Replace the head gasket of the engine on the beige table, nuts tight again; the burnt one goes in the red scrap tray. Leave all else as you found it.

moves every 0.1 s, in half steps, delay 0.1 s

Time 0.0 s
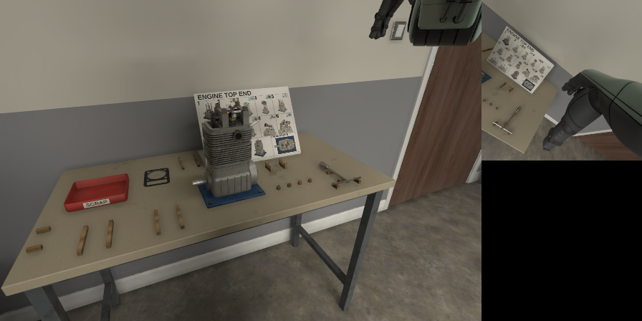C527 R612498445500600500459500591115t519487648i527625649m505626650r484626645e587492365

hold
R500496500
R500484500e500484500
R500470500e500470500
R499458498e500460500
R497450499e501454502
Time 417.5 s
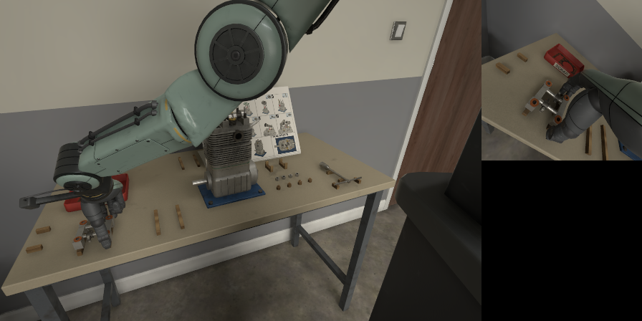C527 R416607370500600500462500592090t520502649i530611650m508612650r486548578e503505329

Rr500500501
hold
R503500501
hold
R503500501
hold
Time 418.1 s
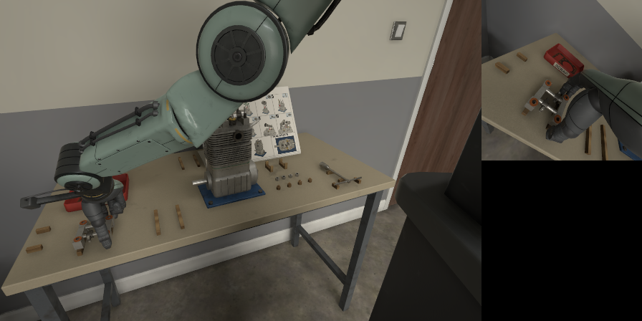C527 R416607370500600500462500592089t520502649i530610650m508610650r486548579e504505329

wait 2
Rt500502500i500498500m500497500
Rt500503500i500497500m500495500
hold
Rt499503500i500497500m500495500
Rt499503500i500497500m500500499
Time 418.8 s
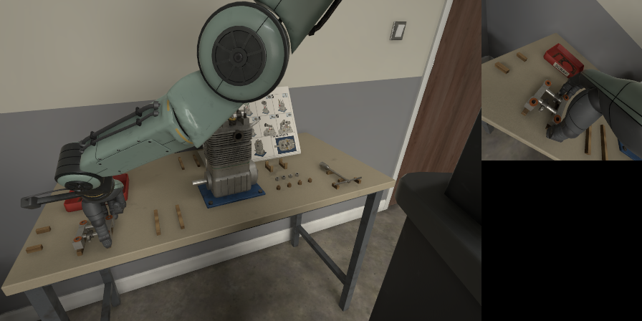C527 R416607370500600500462500592083t520504649i530608650m508606650r486548579e504505329

Rt500503500i500497500m500501500
Rt500503500i500497500
Rt500503500i500497500
Rt500503500i500497500
Rt500501500i500501500m500499500
Rt500505500i500499500m500497500r500500498
Rt501509500i500497500m500495499r500500496
hold
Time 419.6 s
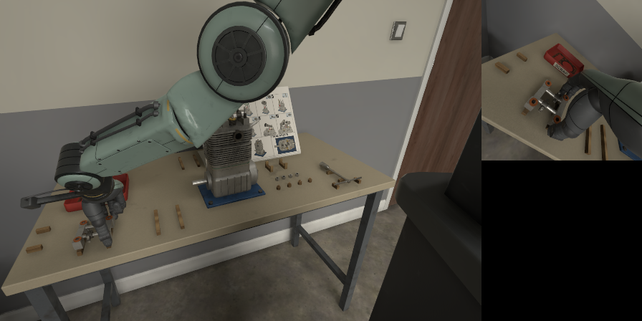C527 R416608370500600500462500592078t519508649i531604650m508605650r486548579e504505329

Rt501509500i500495500m500494499r500500497
Rt500509500i499495500r500500497
Rr500500497
Rt500510500m500494500r500501497
Rt501519499i499492500m500490499r500501497
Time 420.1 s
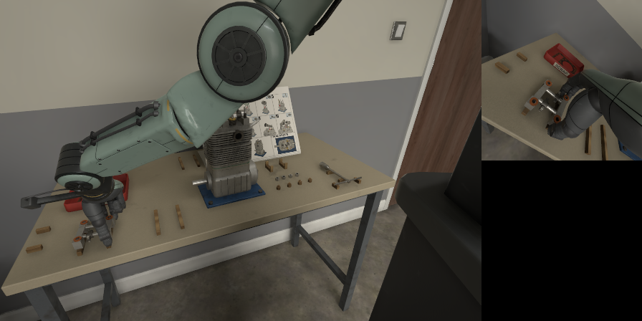C527 R416608370500600500462500592074t519510649i531602650m508604650r486549573e504505329

Rt502530496i499486499m500484498r500501497
Rt502534495i499485499m500483497r500501497
Rt502534494i498484498m500481496r500501498
Rt501534494m500480496r500501498
Rr500501499
Rr500501499
R500496500499500503500
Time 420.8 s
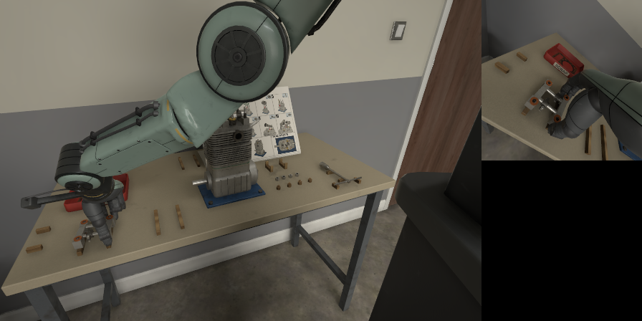C527 R416608370500600500462500592071t520511649i531599650m508603650r486551568e504505329

R502492499499500507500
R503484503500498509500
R504470505498498510500
R504456509
R506442515499500503500
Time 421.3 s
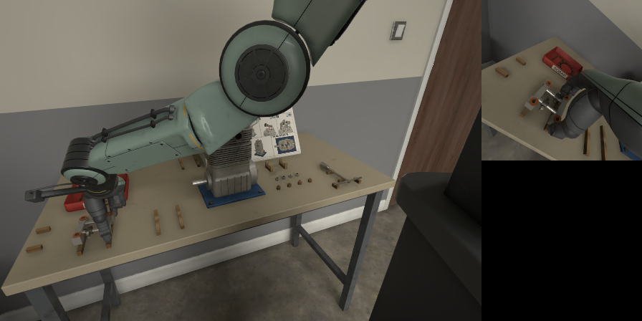C527 R416604370495600499461499592071t519511649i531599650m508603650r486552567e511510329

R510434518
R515434520
R519430522500502500500
R524424525
R530422528
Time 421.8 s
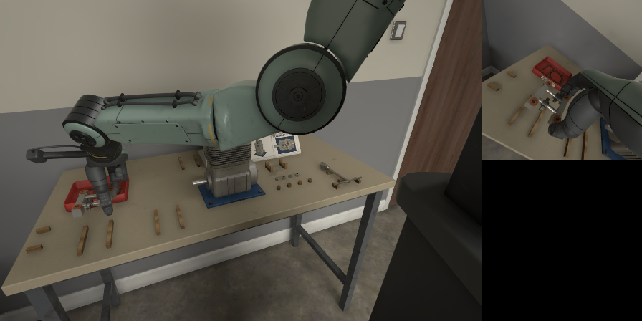C527 R420586375493600499461499592071t519511649i531599650m508603649r486552567e521515328

R531420530
R533420529
R533420529
R531420530
R531418530
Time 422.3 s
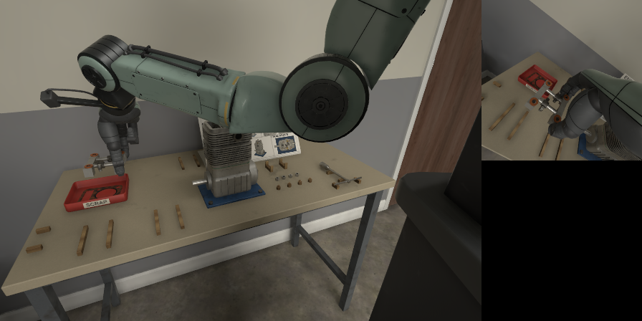C527 R428564383493600499462499592071t519511649i531599650m508603649r486552567e529518329

R533420531
R536424532
R539430533
R546440535
R551452537
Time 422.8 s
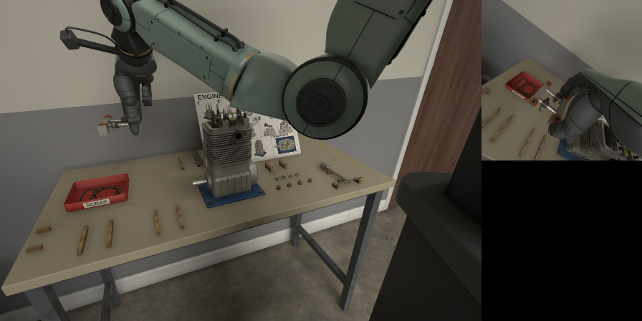C527 R437545391493600499461499592071t519511649i531599650m508603649r486552567e530518333

R558464538
R566476541
R573488542
R578494543
R580498544
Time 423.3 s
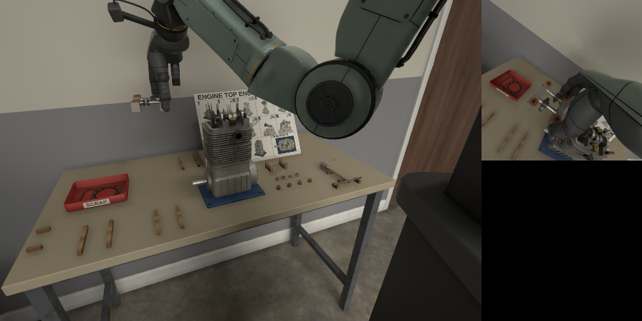C527 R453534401493600499461499592071t519511649i531599650m508603649r486552567e537520335

R580500544
R580502544
R580500544
R580500544
R578500543
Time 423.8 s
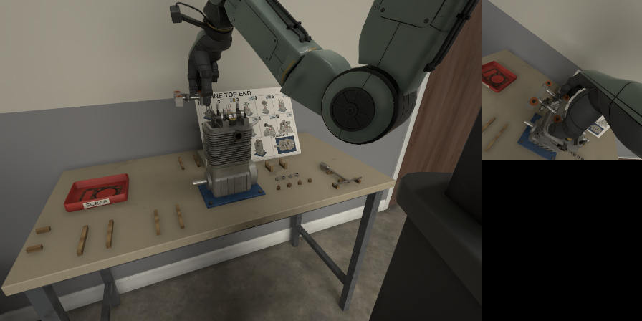C527 R476534414493600498461499592071t519511649i531599650m508603649r486552567e547522335

R576502539
R570502535
R558502527
R543504518
R530504513
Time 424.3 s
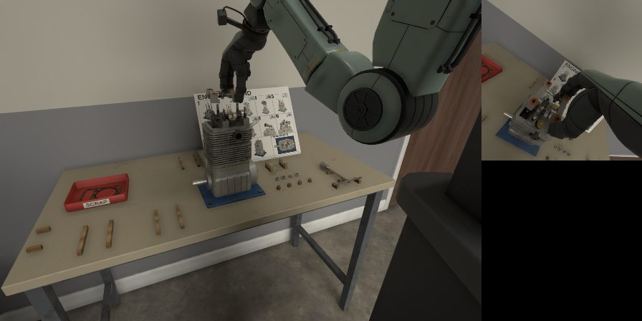C527 R498535425493600498461499592071t519511649i531599650m508603649r486552567e553523335

R517502508
R507500501
hold
Rt500534494i499486499m501481497
R500498500
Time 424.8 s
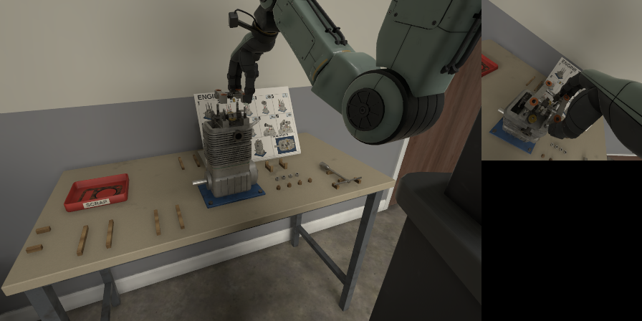C527 R502536427493600499461499592071t519511649i531599650m508603649r486552567e554523335

hold
hold
hold
hold
R499502498499498498500t503535494
R497508497500496496500
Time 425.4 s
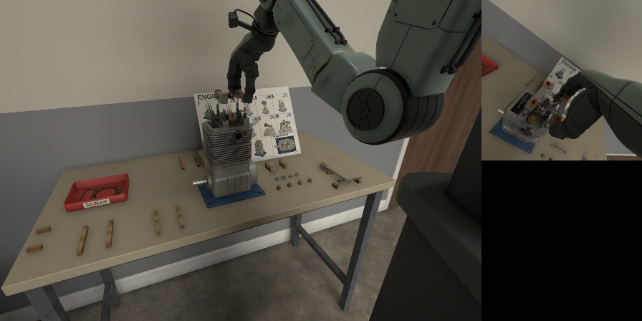C527 R502536427494600499462499592071t518511649i531599650m509604650r486552567e554523335

R497510497500494496500
R497508497500494496500
R498504496501496497500
R499502498
R501500497500498500500
